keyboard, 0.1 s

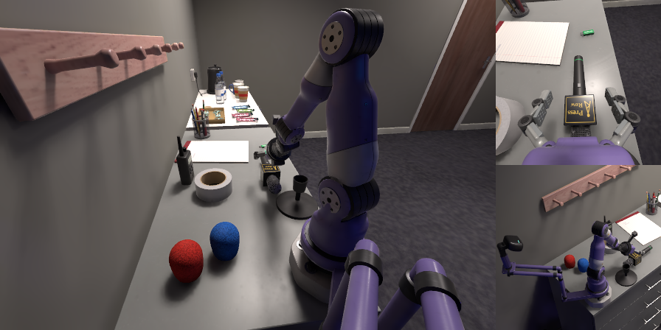R 73 339 617, -10 60 79, 99 0 13, 82. Camera 430, 0 52 86, 100 0 0

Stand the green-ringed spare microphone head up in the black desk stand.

> f4
